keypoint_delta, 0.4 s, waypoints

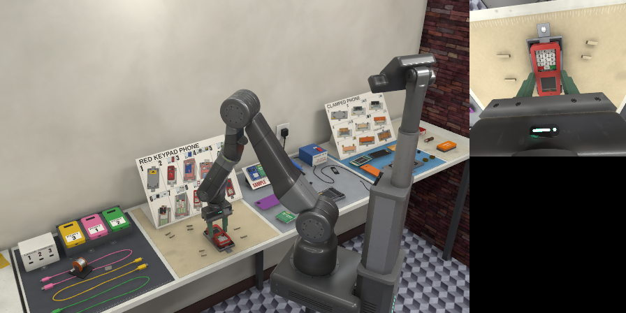R -97 1066 1383, 0 100 0, -85 0 -52, 51. Base. Camera 1931, -1 47 88, 100 3 0

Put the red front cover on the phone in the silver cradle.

R501508499508500506491500495 B500500500
